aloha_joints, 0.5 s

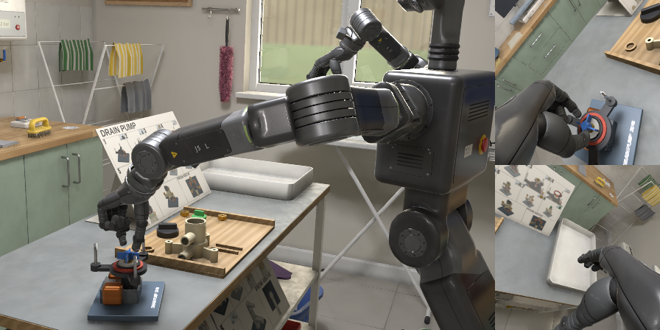R joints 96 51 -59 125 -102 106 -113, 392 -190 370, 0 0 -100, 100 0 0, 96, tips 15 -12 123, 21 106 124, 4 106 125, -13 107 122, -28 104 102. L joints 52 103 -72 93 112 -35 -23, 354 592 131, 0 0 -100, -100 8 0, 13, tips 15 -27 124, 15 -66 125, 7 -43 73, -10 -41 66, -21 -39 59. Torso joints 368. Base. Camera -451 1282 539, 59 -77 -23, -79 -61 4
[0.913, 1.793, -1.262, 1.628, 1.948, -0.609, -0.403, 0.13, 0.015, -0.027, 0.124, 0.015, -0.066, 0.125, 0.007, -0.043, 0.073, -0.010, -0.041, 0.066, -0.021, -0.039, 0.059, 1.684, 0.892, -1.026, 2.177, -1.782, 1.844, -1.976, 1.00, 0.015, -0.012, 0.123, 0.021, 0.106, 0.124, 0.004, 0.106, 0.125, -0.013, 0.107, 0.122, -0.028, 0.104, 0.102, 0.368, 0.000, 0.000, 0.000]

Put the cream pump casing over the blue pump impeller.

[0.920, 1.806, -1.232, 1.636, 1.941, -0.646, -0.388, 0.14, 0.015, -0.025, 0.125, 0.015, -0.069, 0.126, 0.006, -0.043, 0.076, -0.010, -0.040, 0.066, -0.021, -0.039, 0.059, 1.684, 0.892, -1.026, 2.177, -1.783, 1.844, -1.976, 1.00, 0.015, -0.012, 0.123, 0.021, 0.106, 0.124, 0.004, 0.106, 0.125, -0.013, 0.107, 0.122, -0.028, 0.104, 0.102, 0.368, 0.000, 0.000, 0.000]
